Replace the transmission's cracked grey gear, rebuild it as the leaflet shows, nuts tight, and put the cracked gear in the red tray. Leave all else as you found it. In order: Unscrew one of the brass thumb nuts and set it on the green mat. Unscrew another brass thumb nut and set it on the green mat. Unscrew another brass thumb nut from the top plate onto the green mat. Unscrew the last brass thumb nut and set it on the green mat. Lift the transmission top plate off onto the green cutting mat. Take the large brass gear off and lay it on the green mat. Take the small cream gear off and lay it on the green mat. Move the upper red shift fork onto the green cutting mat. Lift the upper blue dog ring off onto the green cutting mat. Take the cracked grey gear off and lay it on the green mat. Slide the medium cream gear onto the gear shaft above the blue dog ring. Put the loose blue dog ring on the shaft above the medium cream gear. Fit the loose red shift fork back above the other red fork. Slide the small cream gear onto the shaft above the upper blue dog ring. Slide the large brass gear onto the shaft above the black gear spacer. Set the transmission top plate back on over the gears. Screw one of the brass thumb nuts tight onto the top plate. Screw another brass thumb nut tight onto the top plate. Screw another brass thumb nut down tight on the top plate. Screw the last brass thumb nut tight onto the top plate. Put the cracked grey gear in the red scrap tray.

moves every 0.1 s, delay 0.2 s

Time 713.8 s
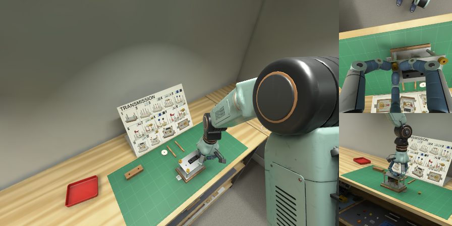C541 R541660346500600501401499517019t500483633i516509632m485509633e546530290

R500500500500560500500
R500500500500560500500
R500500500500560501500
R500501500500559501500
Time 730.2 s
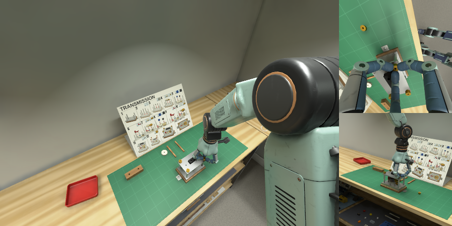C541 R541660346500600500473500404011t500486632i512506632m488506632e546530291

R500500500500559500500i502501500
R501500500500559500500i501501500m500501501
R500500500500560500500m500501501
R500500500500560500500
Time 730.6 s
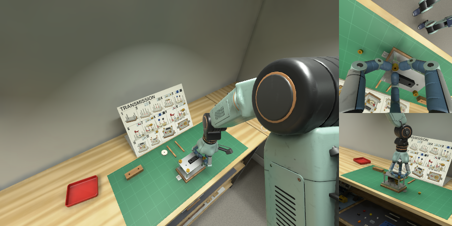C541 R541660346500600501413500451018t500483632i515508633m485507632e546530291

R500500500500560500500
R500500500500560500500
R500500500500560501500
R500500500500558501500
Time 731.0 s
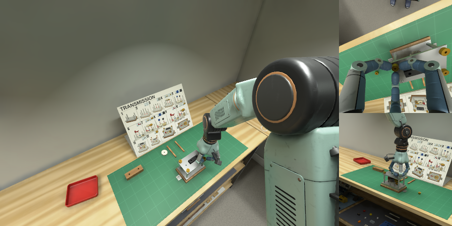C541 R541660346500600501408500539019t500483632i515509633m485508633e546530291

R500500500499559500500
R500500500499560500500
R500500500500560500500
R500500500500560500500
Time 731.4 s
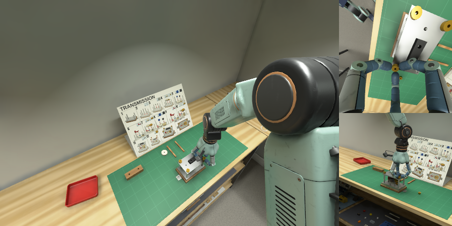C541 R541660346500600500472500596019t500483632i515509633m485508633e546530291

R500500500500560500500
R500500500500559500500
R500500500500559500500
R500500500500559500500
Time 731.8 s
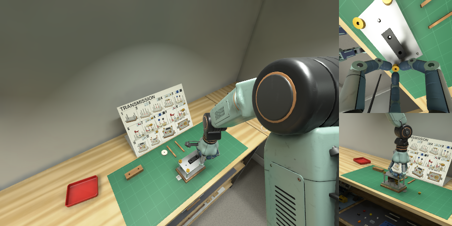C541 R541660346500600500548500588019t500483632i515508632m485508633e546530291

R500500500500559500500
R500500500500559500500
R500500500500560500500
R500500500500560500500
